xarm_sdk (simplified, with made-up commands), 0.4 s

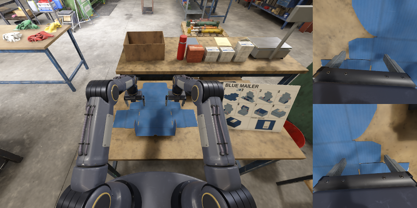R 639 -133 28, 0 3 -100, 1 -100 -3, 110. L 638 149 28, 0 -3 -100, 0 -100 3, 110. Base. Head 0 50. Camera 52 0 737, 64 0 -77, 0 -100 0
right.set_servo_cartesian([638.8, -133.3, 27.6, -178.2, 0.1, 0.4])
right.set_gripper_position(850)
left.set_servo_cartesian([637.7, 148.7, 28.3, 178.0, -0.1, 0.2])
left.set_gripper_position(850)
base.move(0.0, 0.0, 0.0)
head.move(-0.1, 50.0)

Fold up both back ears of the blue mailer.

right.set_servo_cartesian([645.5, -126.3, 12.2, -178.2, 0.1, 0.9])
left.set_servo_cartesian([642.7, 143.2, 12.8, 178.0, 0.0, 0.7])
base.move(0.2, -0.1, 0.0)
